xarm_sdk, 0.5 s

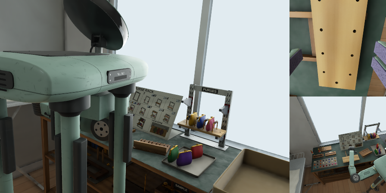R 570 217 864, 12 -3 -99, -97 21 -12, 111. Base. Camera -519 -497 1354, 89 40 -23, 42 -91 6
arm.set_servo_cartesian([570.1, 216.7, 864.4, -173.1, 0.0, -102.3])
arm.set_gripper_position(786)
base.move(0.0, 0.0, 0.0)

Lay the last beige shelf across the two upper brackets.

arm.set_servo_cartesian([575.1, 218.5, 826.3, -173.1, 0.0, -102.9])
base.move(-0.1, 0.0, 0.0)
